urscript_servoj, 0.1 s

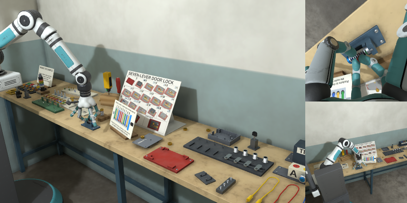R joints 68 50 96 0 34 -58, 265 -516 47, 0 0 -100, 99 -17 0, 11, tips 0 -13 133, 113 -37 129, 8 11 132, -8 11 132, -112 -37 130. Torso joints 748. Base. Camera -876 -1740 750, 77 53 -35, 55 -83 -5
servoj([1.1917, 0.8718, 1.6764, -0.0071, 0.5910, -1.0156])
rq_move(238)
set_thumb([0.000, -0.013, 0.133])
set_index([0.113, -0.037, 0.129])
set_middle([0.008, 0.011, 0.132])
set_ring([-0.008, 0.011, 0.132])
set_little([-0.112, -0.037, 0.130])
set_torso([0.748])
set_base([0.000, 0.000, 0.0000])

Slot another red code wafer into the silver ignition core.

servoj([1.1944, 0.8678, 1.6792, -0.0071, 0.5921, -1.0182])
rq_move(221)
set_thumb([0.000, -0.017, 0.133])
set_middle([0.010, 0.016, 0.132])
set_ring([-0.011, 0.016, 0.132])
set_little([-0.113, -0.037, 0.129])
set_base([0.000, 0.000, 0.0001])
